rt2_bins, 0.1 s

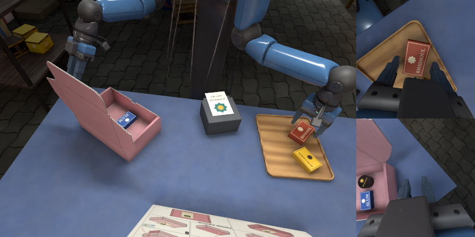R 502 -218 135, 62 0 -79, 0 -100 0, 26. L 138 538 53, -10 2 -99, 18 98 0, 71. Base. Camera 770 443 638, -52 -37 -77, -60 80 2

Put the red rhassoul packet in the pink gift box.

0 128 128 128 128 128 128 184 128 128 123 128 128 128 63 128 128 128
